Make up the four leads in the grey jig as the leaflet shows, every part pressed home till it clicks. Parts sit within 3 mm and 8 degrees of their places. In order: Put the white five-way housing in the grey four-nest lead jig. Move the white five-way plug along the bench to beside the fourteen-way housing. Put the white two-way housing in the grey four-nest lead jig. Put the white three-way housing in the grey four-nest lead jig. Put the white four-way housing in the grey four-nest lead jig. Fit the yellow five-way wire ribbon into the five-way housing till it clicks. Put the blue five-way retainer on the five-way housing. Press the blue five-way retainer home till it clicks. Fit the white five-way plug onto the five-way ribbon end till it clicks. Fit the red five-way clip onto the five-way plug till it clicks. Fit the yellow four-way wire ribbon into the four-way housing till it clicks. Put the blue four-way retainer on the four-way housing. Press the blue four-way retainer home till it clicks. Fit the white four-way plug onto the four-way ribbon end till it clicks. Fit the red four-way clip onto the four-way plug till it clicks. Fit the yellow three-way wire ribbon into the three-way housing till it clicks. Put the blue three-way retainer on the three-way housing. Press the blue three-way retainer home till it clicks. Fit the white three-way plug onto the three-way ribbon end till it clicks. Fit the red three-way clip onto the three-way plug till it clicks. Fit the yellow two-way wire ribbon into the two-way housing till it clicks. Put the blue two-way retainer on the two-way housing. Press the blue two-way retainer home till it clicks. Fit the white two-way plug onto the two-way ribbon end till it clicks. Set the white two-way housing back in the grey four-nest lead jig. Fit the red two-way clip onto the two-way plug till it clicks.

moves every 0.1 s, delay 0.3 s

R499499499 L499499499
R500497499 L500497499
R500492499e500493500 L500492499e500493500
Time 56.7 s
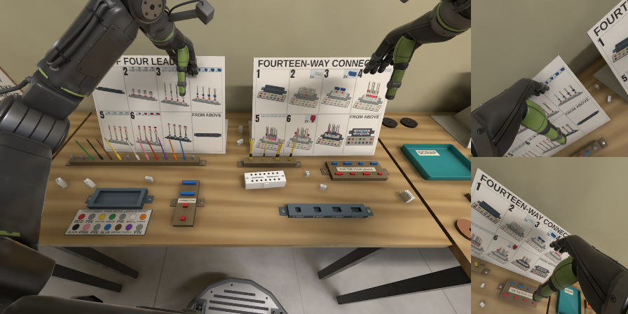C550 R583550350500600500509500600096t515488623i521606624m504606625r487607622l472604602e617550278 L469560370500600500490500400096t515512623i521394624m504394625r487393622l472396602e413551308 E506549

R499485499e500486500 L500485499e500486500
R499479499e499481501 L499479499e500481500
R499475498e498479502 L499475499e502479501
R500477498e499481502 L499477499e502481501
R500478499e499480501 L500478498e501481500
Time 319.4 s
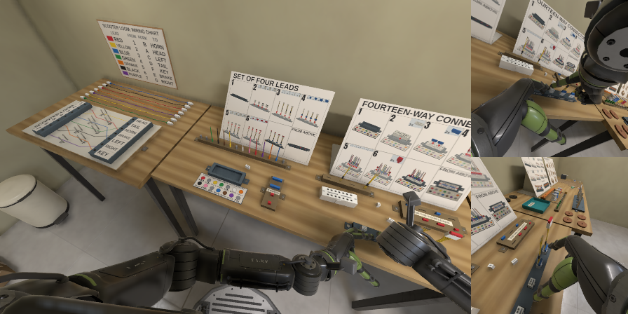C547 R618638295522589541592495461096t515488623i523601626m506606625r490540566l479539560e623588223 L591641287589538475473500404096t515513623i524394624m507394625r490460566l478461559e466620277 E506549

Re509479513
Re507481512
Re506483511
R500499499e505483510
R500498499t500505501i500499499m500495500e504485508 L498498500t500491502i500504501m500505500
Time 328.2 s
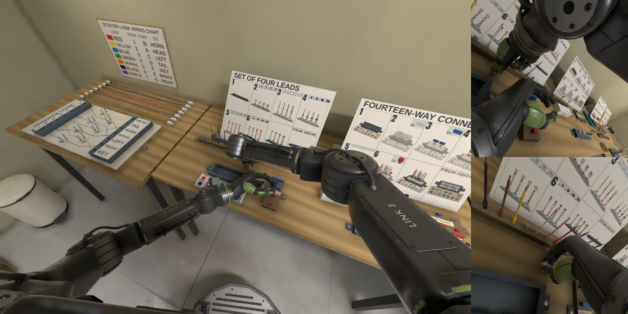C549 R513645371500600500556501583004t515537624i523558625m507556625r490541559l479540553e560573304 L527631336596505472472501404014t515468624i524439626m506438625r490460566l478461559e417614280 E506549

R524464476501493499500e542477495 L493495502
R526469470501493499500e543479491
R524472464501493499500
R520474461501494499500
R515478462501495499500
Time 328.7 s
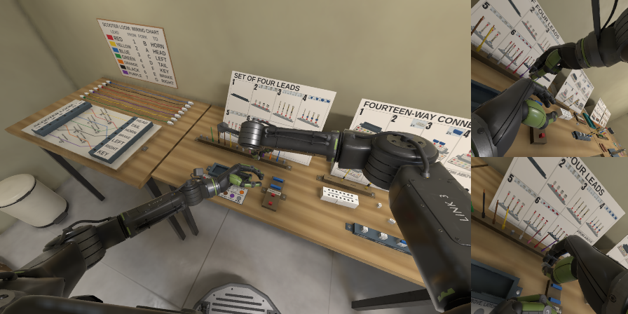C549 R521626364501600503545497589004t515537624i523557625m507556625r490542558l478541553e577563304 L519627340596505472472501404014t515468624i524439626m506438625r490460566l478461559e412610281 E506549

R510480465501495499500
R506485472501496499500
R504489480
R502494489
R500498496
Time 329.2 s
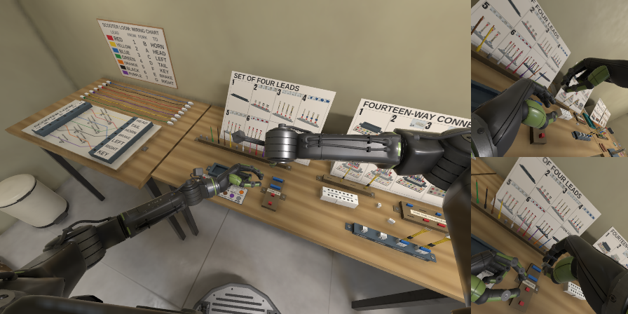C548 R529613346502600507533493594004t515537624i524557625m507556625r490542557l478541553e595556299 L517629342596505474474501404014t515468624i524439626m506438625r490460566l478461559e411611281 E506549

hold
hold
R500499499500499500500
hold
B499498500
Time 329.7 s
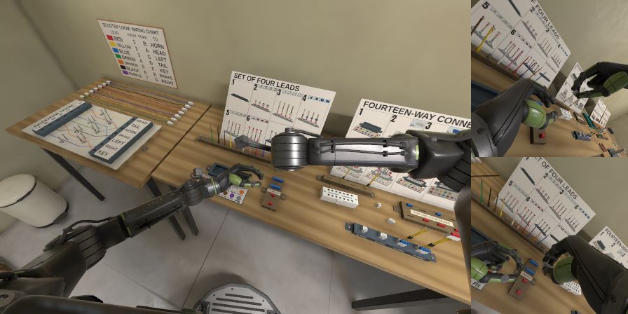C548 R530611342502600507532493594004t515537624i524557625m507556625r490542557l478541553e596556299 L517629342596505474474501404014t515468624i524439626m506438625r490460566l478461559e411612281 E506549

B498492500
B496483500
B493473500
B491465499
B489457499
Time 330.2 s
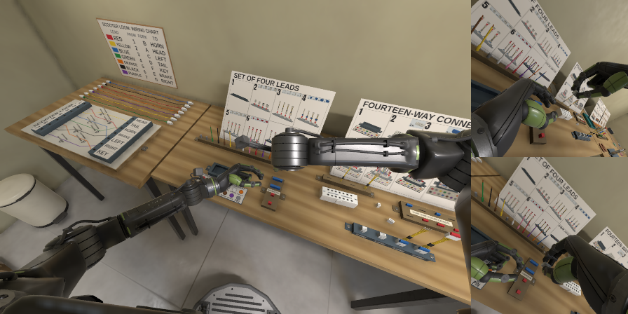C548 R531611342503600507531493595004t515537624i524557625m507556625r490542557l478541553e600556298 L519629342596505474474501404014t515468624i524439626m506438625r490460566l478461559e415611280 E506549

B488450499
B486445500
B485442500
B484439499
B484436499
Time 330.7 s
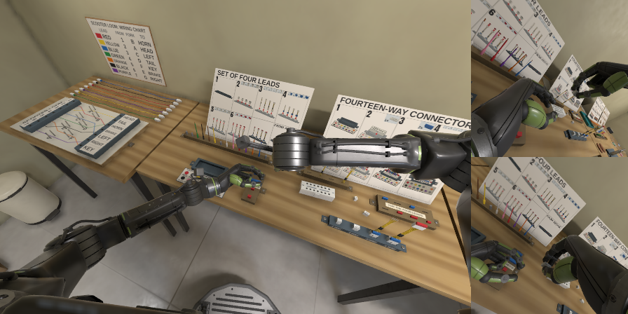C549 R536611340502600507530493595004t515537624i524557625m507556625r490542557l478541553e603556297 L524628340597505475474501403014t515468624i524439626m506438625r490460566l478461559e418611278 E506549

Rm499495498 B484436499
B484437499
B485440499
B486443500
B487448500
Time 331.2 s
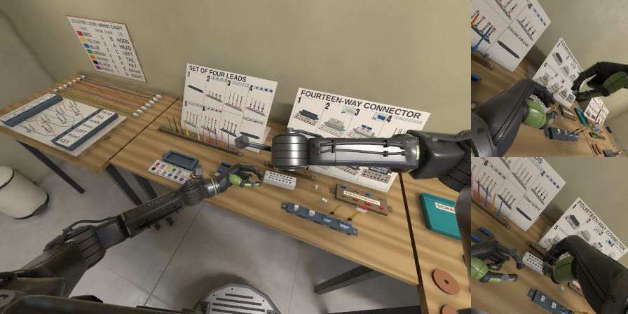C549 R533612339503600507532493594004t515537624i524557625m506556625r490542557l478541553e599557295 L521630339596505473473501404014t515468624i524439626m506438625r490460566l478461559e414613279 E506549

B488454500
B490462499
B492470499
B495478500
B497487500
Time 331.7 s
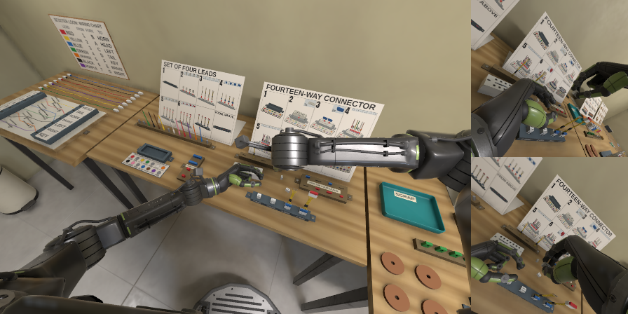C549 R533613339502600507531493595004t515537624i524557625m506555625r490542557l478541553e598557296 L520630339596506474473501404014t515468624i524439626m506438625r490460566l478461559e413613278 E506549

hold
hold
R499499491 L507499493 B500500500
R501500483 L518500487
R504502479500500500500 L525500484
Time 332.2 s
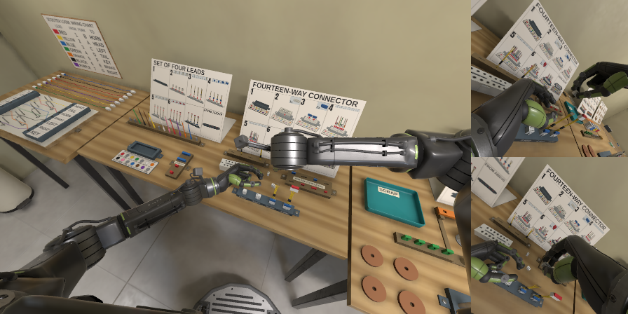C548 R530612341502600507532493595004t515537624i524557625m506555625r490542557l478541553e595556297 L518629341596506473473501404014t515468624i524439626m506438625r490460566l478461559e411612280 E506549

R504504481 L524499486
R501507489 L520499490
R499509496 L515499494
R499507499 L508499497500500499500
L502499498
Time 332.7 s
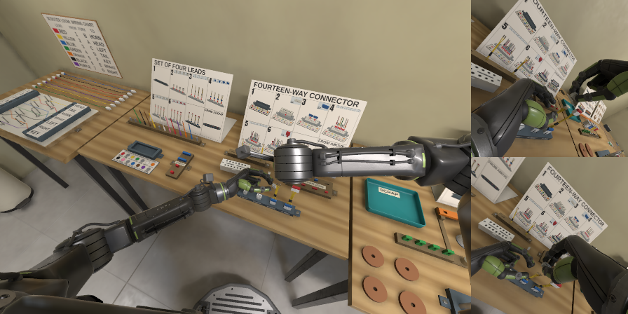C549 R532613333502600507529493595004t515537624i524557625m506555625r490542557l478541553e600558297 L527630336597505475475501403014t515468624i524439626m506438625r490460566l478461559e418615278 E506549

hold
hold
hold
hold
R499499500 L499499500
